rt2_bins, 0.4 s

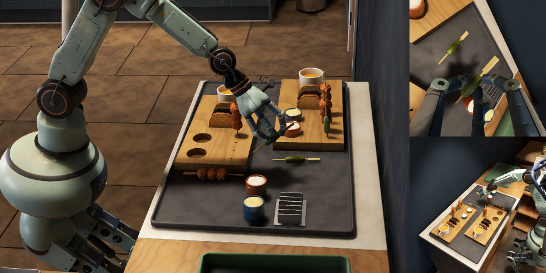R 592 -67 939, 57 -15 -81, 25 -90 34, 20, tips 0 -21 147, 15 9 146, -13 8 146. Base. Camera 717 -1623 1837, -18 85 -50, 98 16 -7

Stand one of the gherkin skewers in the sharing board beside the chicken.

0 98 153 138 117 66 189 246 128 128 128 128 128 128 128 128 128 128 128 128
